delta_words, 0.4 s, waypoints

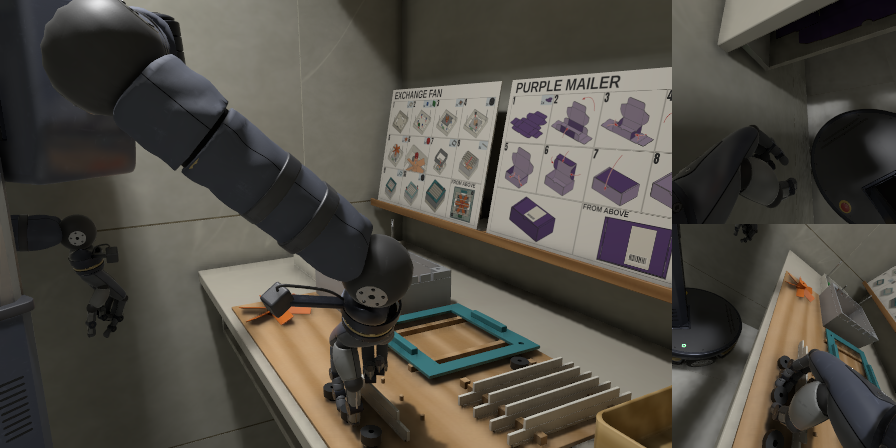R 8 364 584, 2 100 -9, -16 9 98, 20, tips 15 28 124, 24 63 125, 7 63 125, -10 40 66, -22 39 59. L -518 452 1039, -25 91 -31, -48 -40 -78, 10, tips 15 -29 125, 15 -64 125, 6 -44 74, -10 -40 66, -22 -39 60. Base. Camera 1189, -1 22 98, 100 3 0

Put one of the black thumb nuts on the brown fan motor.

R right 0 close 16t500509499i499497499m500495499r500500495l501500495 L right 0 close 1t500500500i499499500m500500499r500500500l500500500 B500500500
